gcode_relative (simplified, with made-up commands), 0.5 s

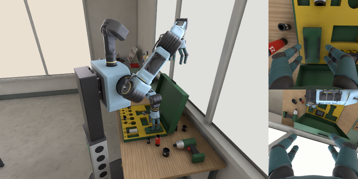R 490 -83 546, 0 0 -100, -1 100 0, 85, tips 19 -50 131, 19 51 131, -19 51 131, -19 -51 131. L 315 -99 79, 0 -1 -100, 31 95 -1, 61, tips 18 39 131, 19 -39 131, -19 -39 131, -19 39 131. Base. Camera -221 -790 812, 42 79 -45, 88 -48 -1

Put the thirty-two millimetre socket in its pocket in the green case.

T1 G91 G1 X-50.4 Y-64.8 Z-90.3 A-4.7 B0.8 C9.4 S70.2
T1 M100 (thumb) 0.0 2.5 -0.2
T1 M100 (index) 0.0 -1.7 -0.4
T1 M100 (middle) 0.0 -1.7 -0.4
T1 M100 (ring) 0.0 2.2 -0.4
T2 G91 G1 X4.0 Y110.9 Z39.8 A0.4 B-0.2 C-17.2 S61.8
